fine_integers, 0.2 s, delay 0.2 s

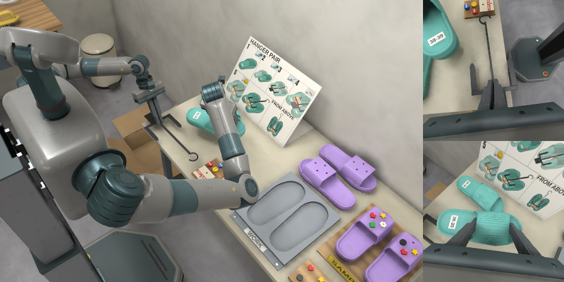R 632 56 131, 38 20 -90, 48 -88 1, 89. L 451 275 46, 2 -40 -92, -100 -5 0, 5. Base. Camera -15 -706 1187, 39 51 -77, 80 -60 1
63183,5625,13125,-28720,-7353,-6589,8876,45126,27478,4601,20493,-19500,4216,495,0,0,0

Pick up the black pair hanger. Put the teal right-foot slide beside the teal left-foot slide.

61174,12034,12823,-30174,-2418,-6950,7565,45111,27480,4612,20489,-19498,4223,0,-1,12,2
